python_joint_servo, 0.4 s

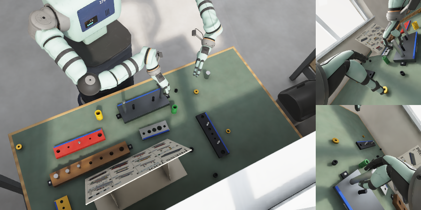R joints 76 19 -78 94 69 -105 127, 469 54 102, 2 -1 -100, 100 -3 2, 33, tips 13 16 105, 21 61 106, 6 62 106. L joints 45 70 -47 93 135 -47 -35, 514 233 163, 9 -36 -93, -55 76 -35, 81, tips 13 10 103, 18 -89 104, 3 -90 105. Torso joints 325. Base. Camera 896 -439 1229, -30 33 -89, 68 73 4
right.servo_j([1.327, 0.335, -1.367, 1.643, 1.202, -1.835, 2.223])
right.gripper.move(0.033)
right.move_thumb(0.013, 0.016, 0.105)
right.move_index(0.021, 0.061, 0.106)
right.move_middle(0.006, 0.062, 0.106)
left.servo_j([0.791, 1.214, -0.825, 1.620, 2.356, -0.812, -0.604])
left.gripper.move(0.081)
left.move_thumb(0.013, 0.010, 0.103)
left.move_index(0.018, -0.089, 0.104)
left.move_middle(0.003, -0.090, 0.105)
torso.move(0.325)
base.move(0.000, 0.000, 0.000)

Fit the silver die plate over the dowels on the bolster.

right.servo_j([1.343, 0.346, -1.352, 1.660, 1.233, -1.859, 2.229])
right.gripper.move(0.032)
right.move_thumb(0.013, 0.017, 0.105)
